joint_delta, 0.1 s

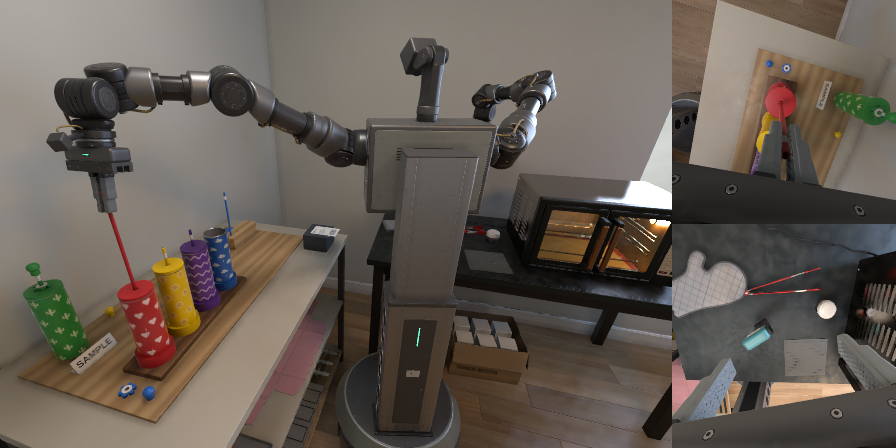R joints 126 38 -130 87 -76 28 133, 564 -386 1185, 0 0 -100, 0 -100 0, 110. L joints 44 138 -131 38 -60 68 -11, -358 740 1292, -15 3 -99, 20 98 0, 7. Torso joints 844. Base. Camera -942 248 1532, 90 2 -43, 3 -100 0

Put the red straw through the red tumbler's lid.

R501500500501500500501500 L511505522514487466498498 B500500500
